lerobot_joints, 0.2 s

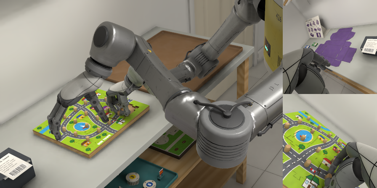R joints 26 26 -40 109 -3 -106 83, 607 -227 830, 3 -3 -100, 76 -65 4, 1, tips 18 38 122, 19 62 124, 7 47 74, -11 45 65. L joints 69 56 -52 113 54 -96 78, 694 224 1111, -1 0 -100, -97 -26 1, 104, tips 9 10 133, 25 -112 135, 6 -113 135, -11 -113 131. Torso joints 732. Base. Camera 570 1200 1764, -3 -85 -52, -99 9 -10
{"right_j1.pos": 25.9, "right_j2.pos": 26.5, "right_j3.pos": -40.4, "right_j4.pos": 108.7, "right_j5.pos": -2.7, "right_j6.pos": -106.2, "right_j7.pos": 82.8, "right_grip.pos": 1, "right_thumb_x.pos": 17.5, "right_thumb_y.pos": 37.7, "right_thumb_z.pos": 122.2, "right_index_x.pos": 19.2, "right_index_y.pos": 61.9, "right_index_z.pos": 124.4, "right_middle_x.pos": 7.2, "right_middle_y.pos": 47.2, "right_middle_z.pos": 74.2, "right_ring_x.pos": -10.7, "right_ring_y.pos": 44.8, "right_ring_z.pos": 65.3, "left_j1.pos": 69.4, "left_j2.pos": 56.4, "left_j3.pos": -52.4, "left_j4.pos": 112.7, "left_j5.pos": 53.5, "left_j6.pos": -96.0, "left_j7.pos": 78.0, "left_grip.pos": 100, "left_thumb_x.pos": 8.8, "left_thumb_y.pos": 9.9, "left_thumb_z.pos": 133.1, "left_index_x.pos": 24.9, "left_index_y.pos": -112.4, "left_index_z.pos": 134.9, "left_middle_x.pos": 6.5, "left_middle_y.pos": -112.6, "left_middle_z.pos": 135.3, "left_ring_x.pos": -11.3, "left_ring_y.pos": -113.2, "left_ring_z.pos": 131.3, "t1.pos": 731.5, "forward.pos": 0.0, "left.pos": 0.0, "turn_left.pos": 0.0}

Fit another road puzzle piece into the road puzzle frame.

{"right_j1.pos": 25.7, "right_j2.pos": 26.4, "right_j3.pos": -40.5, "right_j4.pos": 108.3, "right_j5.pos": -2.8, "right_j6.pos": -105.7, "right_j7.pos": 82.9, "right_grip.pos": 0, "right_thumb_x.pos": 17.5, "right_thumb_y.pos": 37.6, "right_thumb_z.pos": 122.3, "right_index_x.pos": 19.2, "right_index_y.pos": 61.9, "right_index_z.pos": 124.4, "right_middle_x.pos": 7.2, "right_middle_y.pos": 47.2, "right_middle_z.pos": 74.1, "right_ring_x.pos": -10.7, "right_ring_y.pos": 44.3, "right_ring_z.pos": 65.7, "left_j1.pos": 69.4, "left_j2.pos": 56.4, "left_j3.pos": -52.4, "left_j4.pos": 112.7, "left_j5.pos": 53.5, "left_j6.pos": -96.0, "left_j7.pos": 78.0, "left_grip.pos": 100, "left_thumb_x.pos": 8.8, "left_thumb_y.pos": 9.9, "left_thumb_z.pos": 133.1, "left_index_x.pos": 24.9, "left_index_y.pos": -112.4, "left_index_z.pos": 134.9, "left_middle_x.pos": 6.5, "left_middle_y.pos": -112.6, "left_middle_z.pos": 135.3, "left_ring_x.pos": -11.3, "left_ring_y.pos": -113.2, "left_ring_z.pos": 131.3, "t1.pos": 731.5, "forward.pos": 0.0, "left.pos": 0.0, "turn_left.pos": 0.0}
